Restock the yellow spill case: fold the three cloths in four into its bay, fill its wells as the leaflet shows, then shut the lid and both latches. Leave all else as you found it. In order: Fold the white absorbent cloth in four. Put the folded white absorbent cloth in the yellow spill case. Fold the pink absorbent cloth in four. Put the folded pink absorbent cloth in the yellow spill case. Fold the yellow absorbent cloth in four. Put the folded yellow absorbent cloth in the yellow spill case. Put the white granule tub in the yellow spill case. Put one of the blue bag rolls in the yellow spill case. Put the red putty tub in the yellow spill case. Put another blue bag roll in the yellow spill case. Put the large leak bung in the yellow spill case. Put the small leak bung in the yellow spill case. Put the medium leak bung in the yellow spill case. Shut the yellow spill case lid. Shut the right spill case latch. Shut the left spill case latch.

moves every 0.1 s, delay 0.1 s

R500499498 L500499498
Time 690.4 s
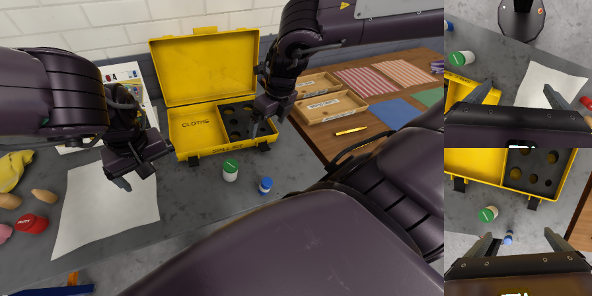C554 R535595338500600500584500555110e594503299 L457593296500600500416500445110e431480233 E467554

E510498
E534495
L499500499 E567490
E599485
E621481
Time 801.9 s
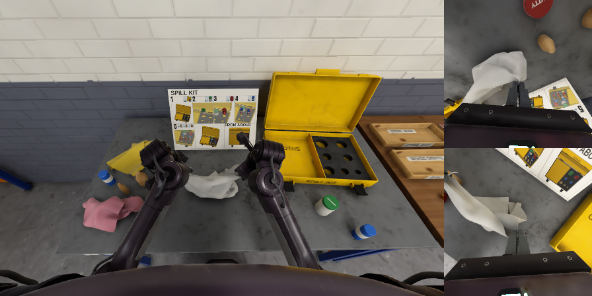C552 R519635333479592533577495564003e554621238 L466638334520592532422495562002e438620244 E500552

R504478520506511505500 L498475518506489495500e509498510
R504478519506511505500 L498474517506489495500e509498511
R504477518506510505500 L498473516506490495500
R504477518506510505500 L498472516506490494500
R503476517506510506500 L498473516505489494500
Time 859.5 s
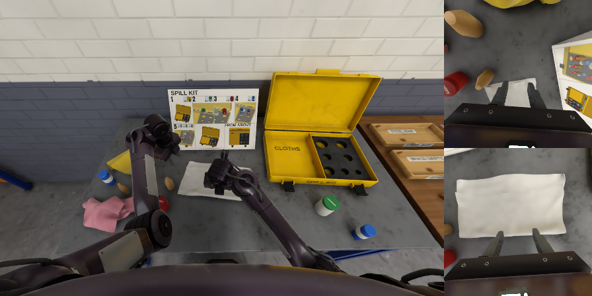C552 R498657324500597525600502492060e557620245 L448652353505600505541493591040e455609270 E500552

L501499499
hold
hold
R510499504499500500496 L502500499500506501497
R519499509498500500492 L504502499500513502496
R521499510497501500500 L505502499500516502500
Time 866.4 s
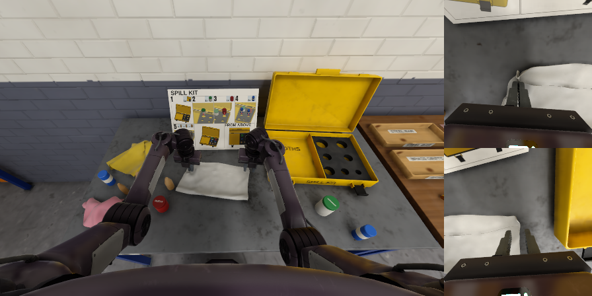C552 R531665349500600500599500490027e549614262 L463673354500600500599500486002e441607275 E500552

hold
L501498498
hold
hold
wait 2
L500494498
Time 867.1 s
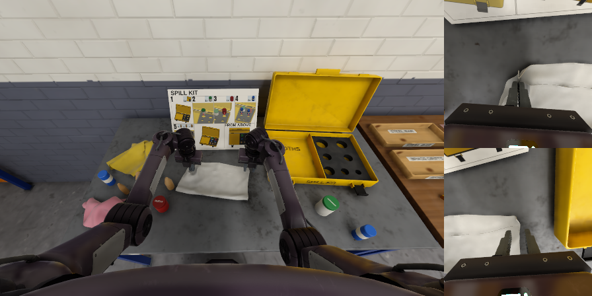C552 R531665349500600500599500490027e549614262 L464672353500600500599500486002e442607274 E500552

L500489496
L500487495
L500487496
L500487496
L500487496e511501497
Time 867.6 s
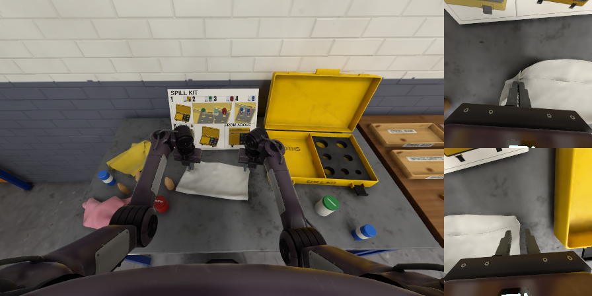C552 R531665349500600500599500490027e549614262 L464666352500600500599500486002e447608273 E500552

L500487496e512502496
L500488496e510501498
L499493496
L499497498
hold
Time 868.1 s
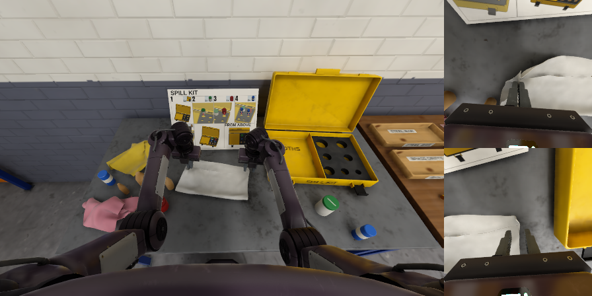C552 R531665349500600500599500490027e549614262 L463662351500600500599500486002e452609271 E500552

hold
hold
hold
L500504501
L499509502
L497511502
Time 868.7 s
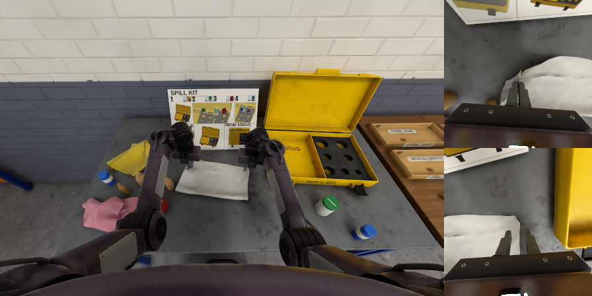C552 R530665349500600500599500490027e549614262 L464663352500600500599500486002e449609272 E500552

L497510502
L497509502
L498508502
L498508501
L498507500
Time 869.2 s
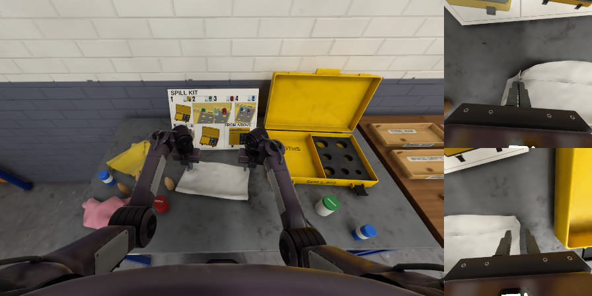C552 R531665349500600500599500490027e549614262 L462669353500600500599500486002e443608274 E500552

L497507500
L497507500
L497506499
L498504499500500500514
hold
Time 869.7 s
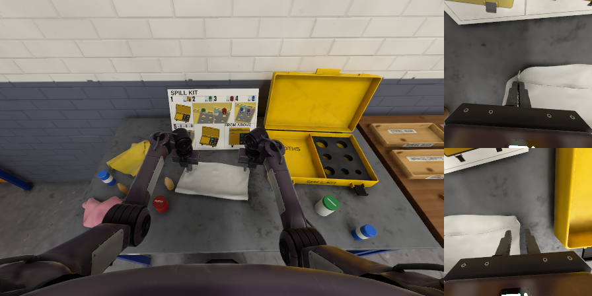C552 R531665349500600500599500490027e549614262 L461673354500600500599500486002e440607274 E500552

hold
hold
hold
hold
L500500498500500500516
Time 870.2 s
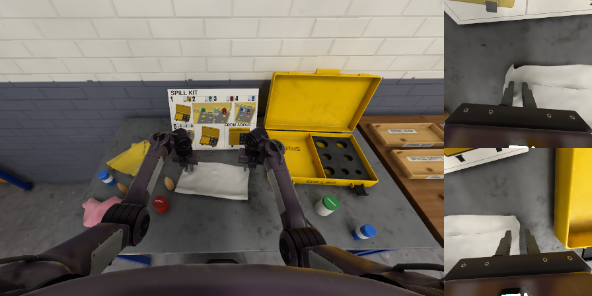C552 R531665349500600500599500490027e549614262 L460673354500600500599500486016e440607274 E500552

hold
hold
hold
hold
L501496498
L501493498
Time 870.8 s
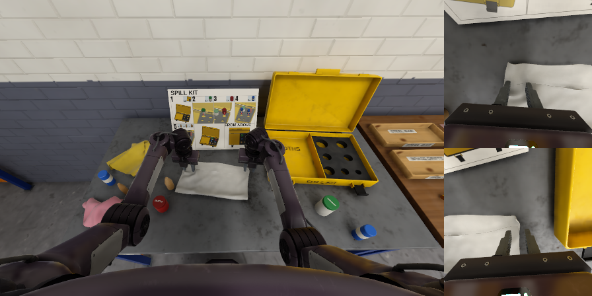C552 R531665349500600500599500490027e549614262 L460673354500600500599500486032e441607274 E500552

L501489499
L500487499
L501488501500501500500
L500489503500502500500
L500490507500502500500
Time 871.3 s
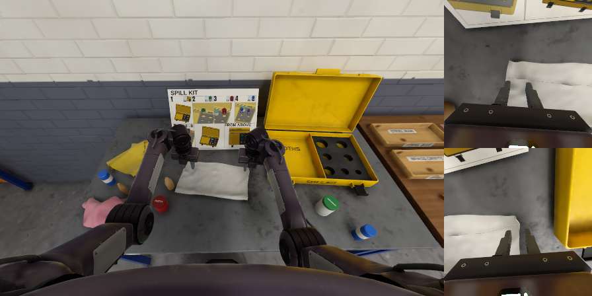C552 R531665349500600500599500490027e549614262 L460667355500600500599500485032e443607275 E500552

L501491511500502500500
L500492513500502500500
L500492513500502500500
L500495508
hold
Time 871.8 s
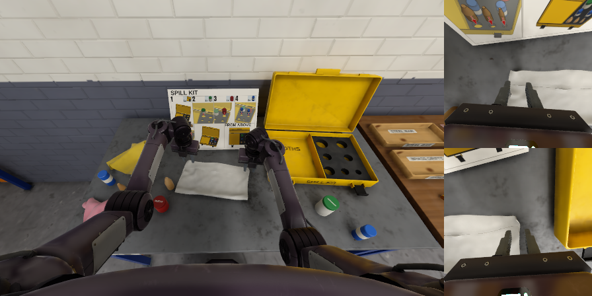C552 R531665349500600500599500490027e549614262 L460664362500600499598500482032e443601282 E500552

hold
hold
R499505505500500500503 L498505501
R499510510500500500504 L497511504
R499510512 L496513505500499500500
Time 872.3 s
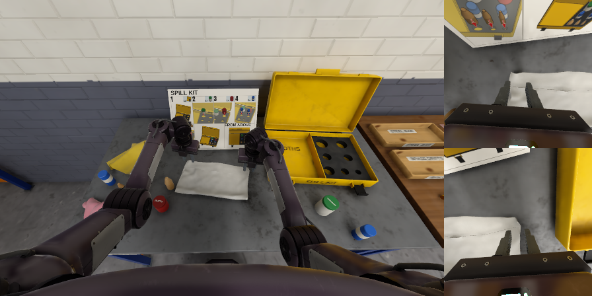C552 R530668351500600500599500490027e550613265 L460667363500600499598500482032e441600283 E500552

R499509510500500500505 L496511503501498500500
R499508506 L497509501
R500507502 L499508500500499499500
R500506500 L500506499
R500505500 L500504499
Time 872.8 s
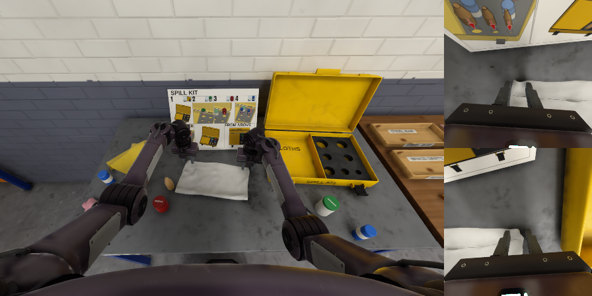C552 R530673355500600499599500490032e551611268 L458673364500600499599500484032e439599284 E500552

R500504499 L500504498
R500503499 L500503498
hold
hold
hold
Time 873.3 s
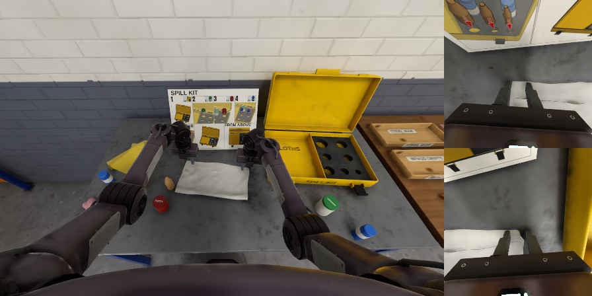C552 R530674355500600500599500490032e551611269 L458674365500600500599499484032e439599285 E500552

R500502498500500500496 L501501498500500501496
R499502498500500499492 L502501498500500501492
R498502499 L503501497500500500500
R498502499500500500495 L503501497500500500488
R498503498 L503501497
R498503498500500500496 L502501497500500500496
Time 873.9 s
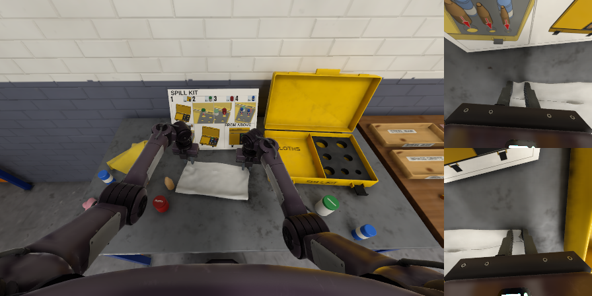C552 R529674355500600500599500490020e551611269 L459674365500600500599500484020e439599285 E500552

R498502498 L502501498
R499502498499501499496 L502501498500500500496
R498503498 L503501498
R498503498500500500496 L503501497499500500497
R498503498 L503501497
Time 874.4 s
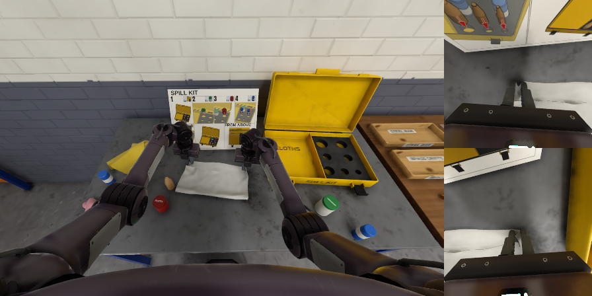C552 R528673356500600500599500489010e551611270 L460674365500600500599500484008e440599285 E500552

R498503498500500500497 L503501497500500501497
R497503498
R497504498 L503502498500500500500
R497504498 L503502498
L503502497
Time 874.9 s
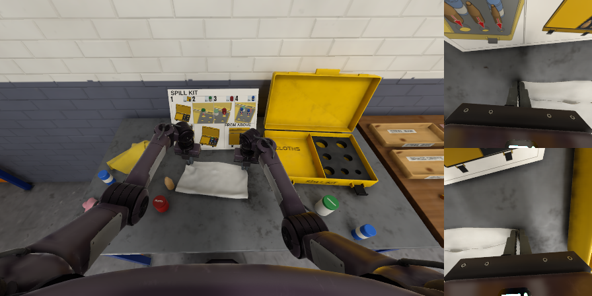C552 R527673356500600501599500489006e551611270 L461674365500600500599500484002e440599285 E500552

hold
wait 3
R499503498 L501501498
R499502498 L501500498
R499500497 L501497498
R500495497499500500490 L501493498
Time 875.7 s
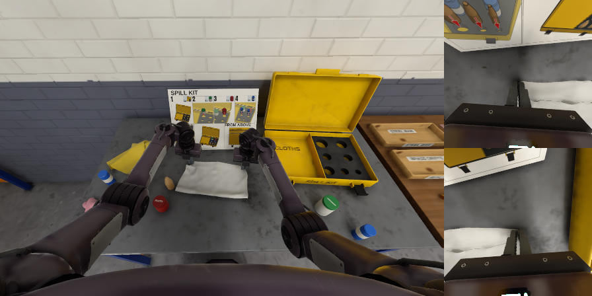C552 R526673356500600501599500489006e550611270 L462673364500600500599500484002e440599284 E500552

R500491497 L501488498
R500486498 L501484498
R500484498 L500483498e505500500
R500489498 L500489498
hold
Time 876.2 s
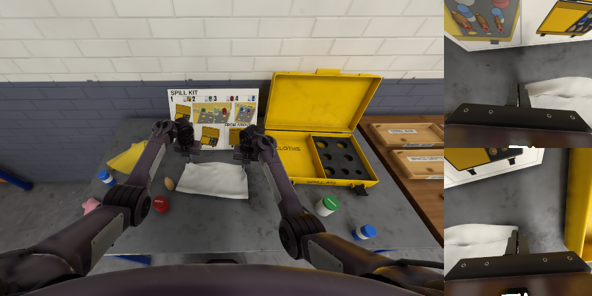C552 R526667355500600500599500489002e549611268 L462667364500600500599500484002e442600283 E500552

L500499498
hold
hold
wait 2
R501499499
hold
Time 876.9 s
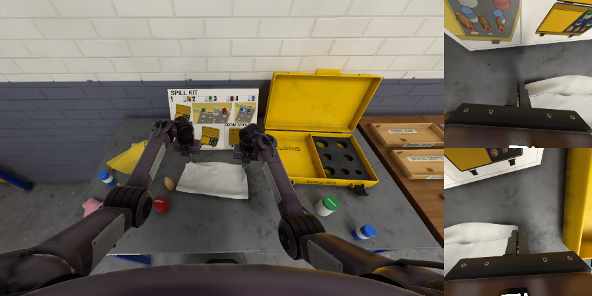C552 R526667355500600500599500489002e549611269 L462667364500600500599500484002e442600283 E500552

R501499499
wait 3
Le504502498
Le506505494
L501499498e506505494
R501493498502499500500 L501493497502499500500e505507491
